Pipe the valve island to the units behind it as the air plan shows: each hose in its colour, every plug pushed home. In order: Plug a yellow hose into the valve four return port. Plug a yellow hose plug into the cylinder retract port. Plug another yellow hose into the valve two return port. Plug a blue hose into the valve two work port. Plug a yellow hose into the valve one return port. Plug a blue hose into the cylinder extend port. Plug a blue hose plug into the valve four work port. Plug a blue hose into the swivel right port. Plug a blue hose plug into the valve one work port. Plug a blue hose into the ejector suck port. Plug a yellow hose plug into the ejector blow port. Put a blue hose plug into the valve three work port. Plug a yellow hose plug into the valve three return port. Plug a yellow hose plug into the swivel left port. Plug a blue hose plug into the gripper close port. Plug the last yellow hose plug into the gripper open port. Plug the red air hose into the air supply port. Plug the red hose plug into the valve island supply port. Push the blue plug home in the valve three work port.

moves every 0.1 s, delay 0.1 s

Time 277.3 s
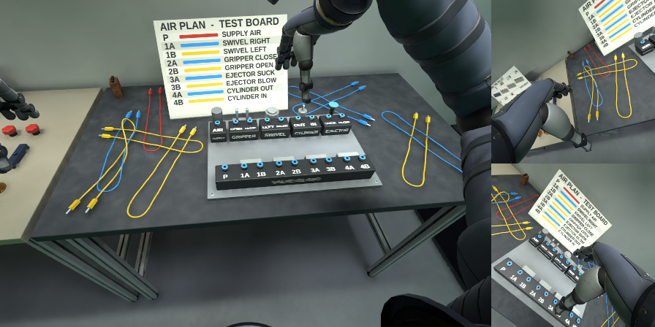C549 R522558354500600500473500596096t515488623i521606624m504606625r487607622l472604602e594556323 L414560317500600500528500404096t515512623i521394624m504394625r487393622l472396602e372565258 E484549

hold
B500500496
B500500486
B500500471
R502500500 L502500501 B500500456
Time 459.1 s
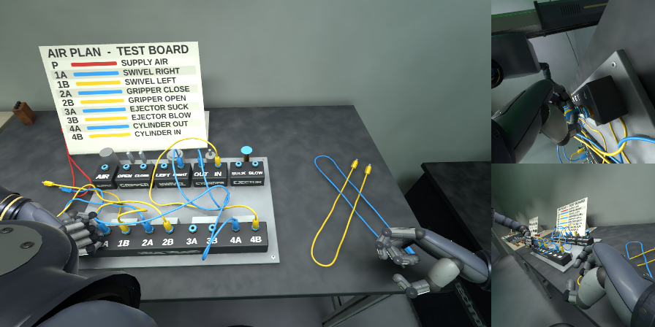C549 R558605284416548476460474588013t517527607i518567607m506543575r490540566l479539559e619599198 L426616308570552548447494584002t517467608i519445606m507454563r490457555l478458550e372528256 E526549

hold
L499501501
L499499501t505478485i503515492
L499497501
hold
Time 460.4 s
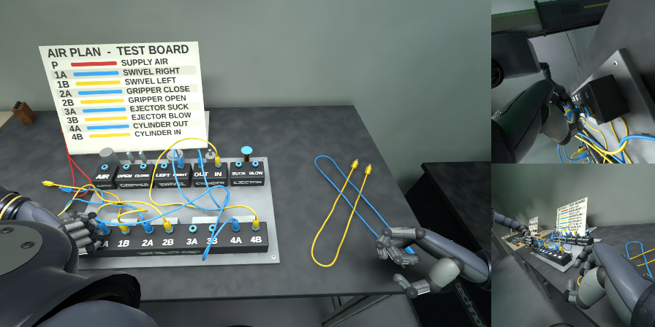C549 R558605284416548476460474588013t517527607i518567607m506543575r490540566l479539559e619599197 L427615308570552549446494584002t520467609i519445608m507454563r490457555l478458550e373527256 E526549

R500492500 Lt501486492i502510495
R501483502500501500500 L499499499t500497499i500502499
R505478511502507498500 L495494497t500501500i500499500
R509478522503514496500 L489487494t500503500i499497500
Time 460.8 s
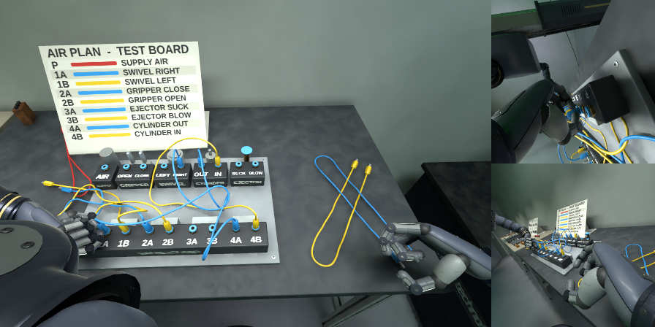C549 R559600285416549478462474589013t517527607i518567607m506543575r490540566l479539559e620597198 L426615307570552548446494584002t520467609i519445608m507454563r490457555l478458550e373527255 E526549

R513481531503521494500 L484478489t500505500i499496500
R517486538504527493500 L483468488t499509499i499489499m500501505r500501502l501502502
R519491542508529493500 L489455493501502501500t498505498i499491499m500501506r500502506l501503504
R521496543511528493500 L495446501504505502500t498502498m500500506r500502504l500502504
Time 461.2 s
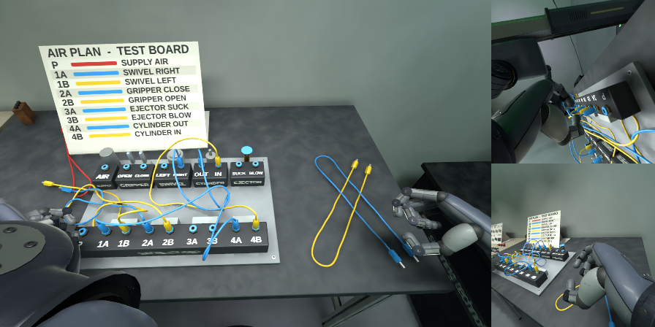C549 R565593301418557509490471595013t517527607i518567607m506543575r490540566l479539559e623592198 L420604303570552549446493584012t519473608i518437608m507455565r490458557l478459551e376521248 E526549

R521499541515526493500 L500444509509511505500t499499499m500500506r500501506l500501503
R519500538519523493500 L502446516514516507500m500501505r500501505l501500505
R515496534523519493500 L503452520518520507500
R511492531526514492500 L503460521519523506500m500501502l501500504
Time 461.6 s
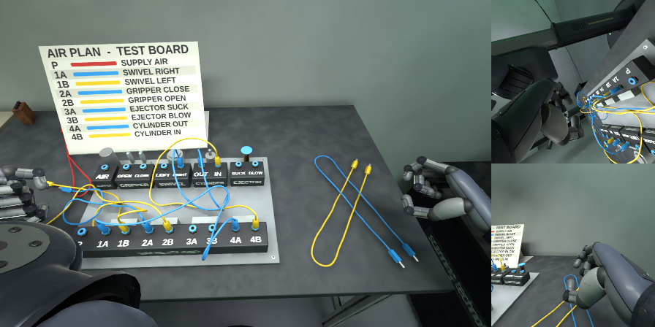C549 R574592319434557549518449584013t517527607i518567607m506543575r490540566l479539559e623593200 L420580308574552544464476590013t518473607i517433607m507456573r490460564l478461557e382512241 E526549

R505490525526508491500e493512513 L504471521518523505500r500500502
R500489520524503490500e513483516 L505480520517521504500r500500501
R498489515523499490500e523466520 L506486519517520503500t499500500
R496490510521494489500e521465522 L506490518516520502500
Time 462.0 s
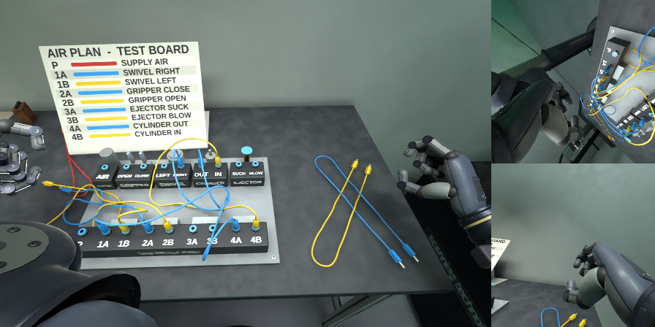C549 R576587330447542574516420557013t517527607i518567607m506543575r490540566l479539559e622596206 L422568315582548531496451587013t518473607i517433607m507457574r490460566l479461560e380513245 E526549

R491490506520489488500 L507492518515521501500
R486493503518485487500 L508492518516523500500
R483497500516481485500 L509492520517524500500
R482501496514478485500 L511492520517525499500
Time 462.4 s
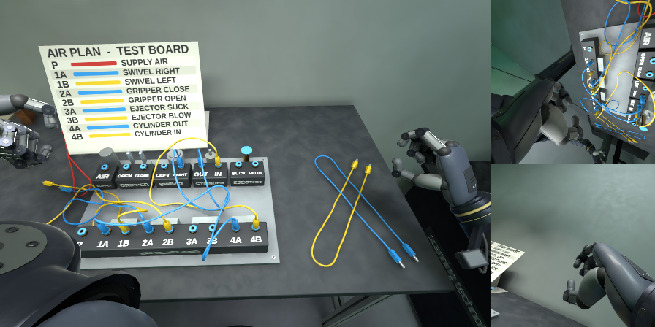C549 R571583333440531574492406532013t517527607i518567607m506543575r490540566l479539559e629583216 L425564323589544513523432569013t517473607i517433607m507457574r490460566l479461560e376519254 E526549

R482506494513476486500 L512492520517526498500
R484511492509474485500 L512493519517526497500
R487515491505474483500 L512494519517526496500
R491517490503475482500 L512494518517525494500
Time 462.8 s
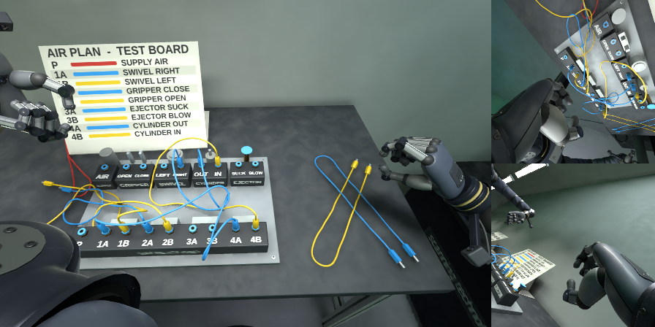C549 R564586329424535554463407508013t517527607i518567607m506543575r490540566l479539559e630576228 L430561330591541488542417537013t517473607i517433607m507457574r490460566l479461560e373527267 E526549

R494518489501475481500 L512494517516525494500
R499518489500476479500 L511494517516525493500
R503519490498478478500 L511494517517525492500
R506519491495479477500 L510495517517525491500
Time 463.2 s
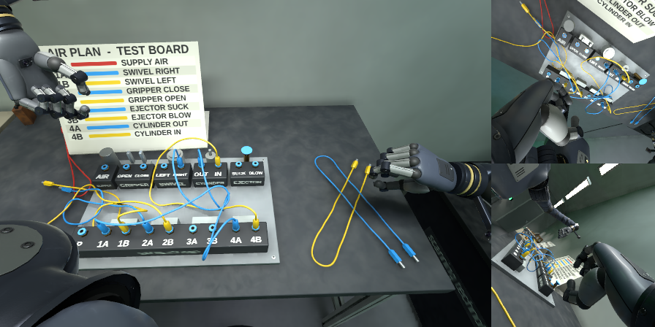C549 R562595323423558527438422489013t517527607i518567607m506543575r490540566l479539559e628568241 L435558337585538464540408499013t517473607i517433607m507457574r490460566l479461560e373536280 E526549

R509519490493481476500 L509496516516524490500
R512518491492483475500 L508497517516523489500
R515517491491484475500e488473525 L507498516517523488500
R518514492490486474500e486474524 L504499516518522487500
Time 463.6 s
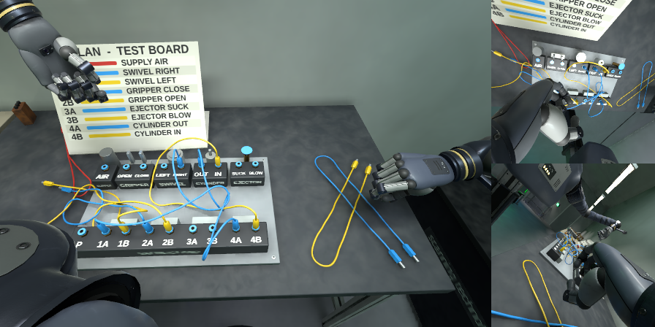C549 R567605318444583501419446476013t517527607i518567607m506543575r490540566l479539559e624559252 L438557343574537444519409464013t517473607i517433607m507457574r490460566l479461560e375544292 E526549

R520511493489488473500 L502500516519521486500
R521510493488490473500 L499502516519519485500
R523510493488491473500 L496504515519518485500
R522511494489493475500 L494507514518515486500
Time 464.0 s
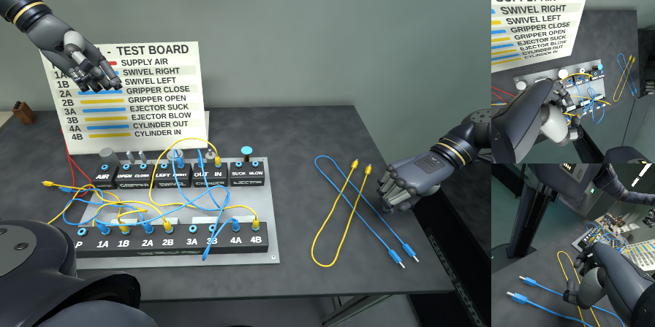C549 R578611314482596478409476468013t517527607i518567607m506543575r490540566l479539559e619549261 L438557350563540434486422439013t517473607i517433607m507457574r490460566l479461560e377547296 E526549

R519512496491495478500 L493510513517512487500
R514517497494497484500 L494517509512508490500
R509521497496498490500 L496522505507505494500
R505520498498499495500 L498520502
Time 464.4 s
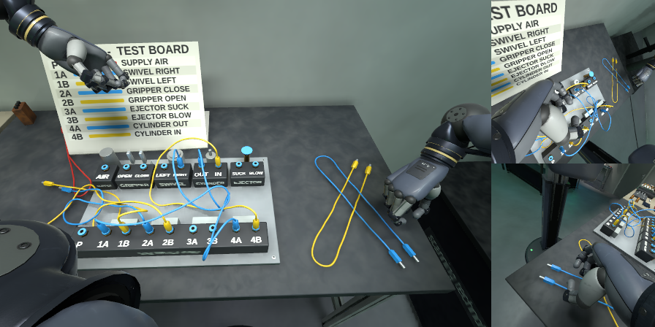C549 R587617312511594467407498463013t517527607i518567607m506543575r490540566l479539559e613546268 L435563355559544432463440429013t517473607i517433607m507457574r490460566l479461560e377547295 E526549

R502515499499500498500 L500515500
R500508500 L501508499501500500500
hold
hold
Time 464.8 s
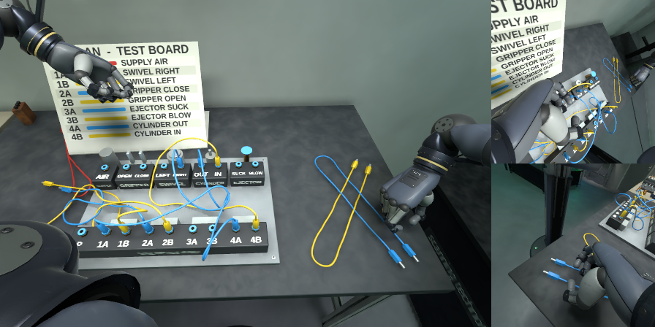C549 R587622311514593465407500463013t517527607i518567607m506543575r490540566l479539559e611549270 L435569355559544433461442428013t517473607i517433607m507457574r490460566l479461560e376546294 E526549

hold
R502505497
R504511494500501500500
R504514492500502500500
R504514493
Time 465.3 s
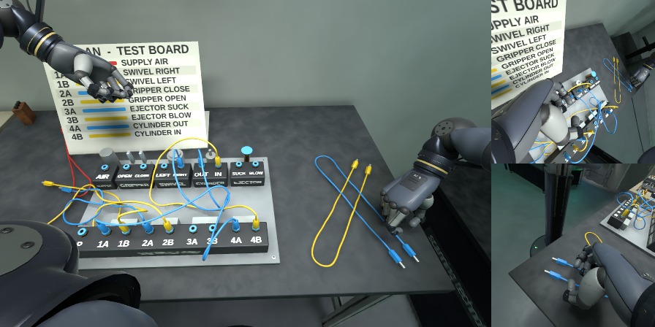C549 R588625310514593465407500463013t517527607i518567607m506543575r490540566l479539559e612550269 L435569355559544433462442428013t517473607i517433607m507457574r490460566l479461560e376546294 E526549

R503515495
R501515497500501500500
R501513498
R501511498
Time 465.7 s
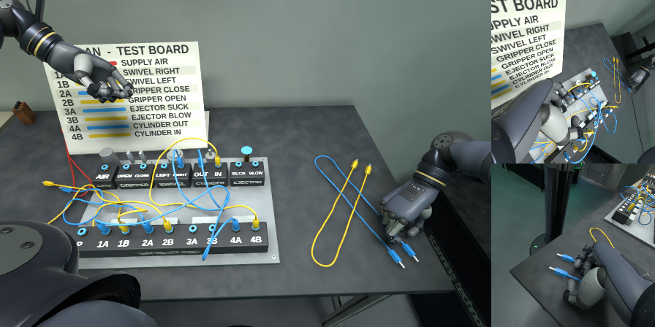C549 R589631308513593465406500465013t517527607i518567607m506543575r490540566l479539559e613553268 L435569355559545433462442428013t517473607i517433607m507457574r490460566l479461560e376546294 E526549

R502507495
R502503493
R503501492
R503500493
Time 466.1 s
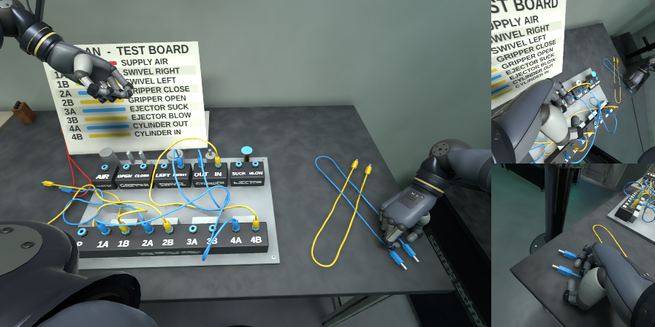C549 R590634306513593465406500465013t517527607i518567607m506543575r490540566l479539559e614555267 L435569355559544433462442428013t517473607i517433607m507457574r490460566l479461560e376546294 E526549

R503501494
R502502495e502497498
R501501497
Ri499499501
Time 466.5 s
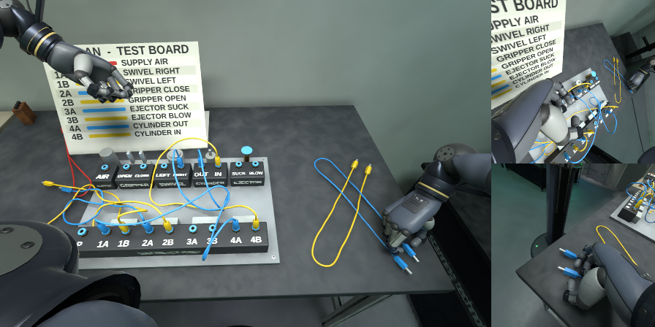C549 R591634304513593465406500465013t517527607i518567607m506543575r490540566l479539559e616554265 L435569355559544433462442428013t517473607i517433607m507457574r490460566l479461560e376546294 E526549

hold
hold
R500501500
R500502500
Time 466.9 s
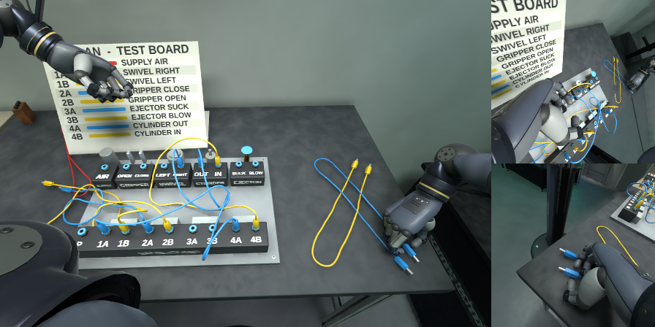C549 R591634303513593465406500465013t517527607i517566608m506543575r490540566l479539559e616553265 L435569355559545433462442428013t517473607i517433607m507457574r490460566l479461560e376546294 E526549

hold
Rt500500499
Ri500500499 L500500500
hold
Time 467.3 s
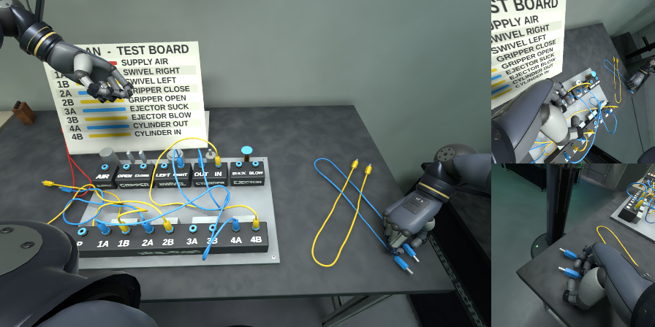C549 R591634304513593465406500465013t517527607i517566608m506543575r490540566l479539559e616554265 L435569355559545433462442428013t517473607i517433607m507457574r490460566l479461560e376546294 E526549

Rt500504500i500495500
hold
hold
Rt500503500i501495500
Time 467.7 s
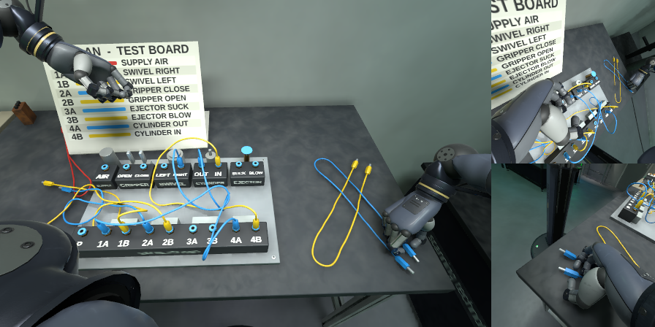C549 R591635303513593465406500465009t517530606i518563608m506543575r490540566l479539559e616554265 L435569355559544433462442428013t517473607i517433607m507457574r490460566l479461560e376546294 E526549

Ri501495500
Rt500502500i501495500
Rt500503500i500495500
R501500499t500501499i500497498r500500499
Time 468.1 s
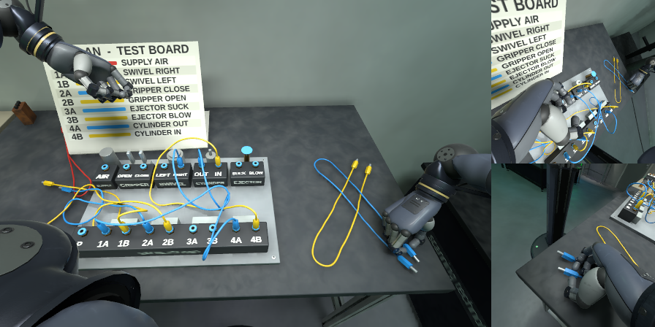C549 R591635304513593465406500465004t517532606i519559608m506543575r490540566l479539559e616554265 L435569355559544433462442428013t517473607i517433607m507457574r490460566l479461560e376546294 E526549

R501498499t501509495i502490494m500500497r500500497l500500498
R501495500t502516491i503484490
R500491500t502518490i503483489m500500497r500500497l501500497
R499486501502500501500t502516491i502485491m500500497r500500497
